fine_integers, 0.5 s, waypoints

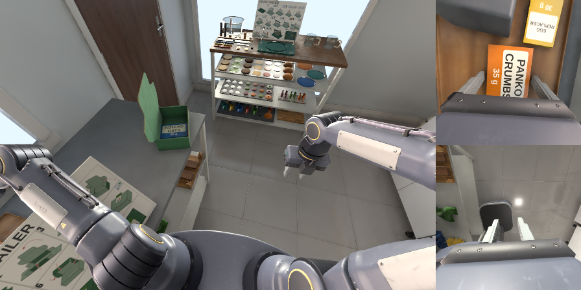R 364 -200 182, 0 0 -100, -1 -100 0, 40. L -18 749 23, -28 4 -96, 13 99 0, 105. Base. Head 8 52. Camera 46 13 705, 61 9 -79, 14 -99 0
36447,-20007,18237,31391,-181,2,4033,-1752,74862,2339,-1827,-28546,-260,10513,0,0,0,1411,9060

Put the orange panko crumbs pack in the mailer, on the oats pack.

36413,-20095,18178,31402,-179,4,4033,-1871,74852,2205,-1795,-28571,-338,10213,-4,7,-1,1395,9045
